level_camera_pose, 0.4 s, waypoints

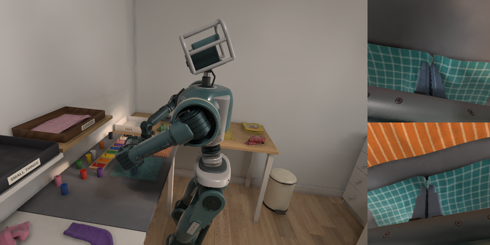R -207 705 1213, -1 100 -1, 98 1 -18, 2. L -245 719 1020, 0 100 0, -98 0 19, 2. Base. Camera 732, 2 35 94, 100 -6 0
R448676553499600499598501482002 L439680505500600500402500519002 B500500500

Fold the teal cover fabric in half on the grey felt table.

R448673553499600500598501482001 L439675504500600500402500518001
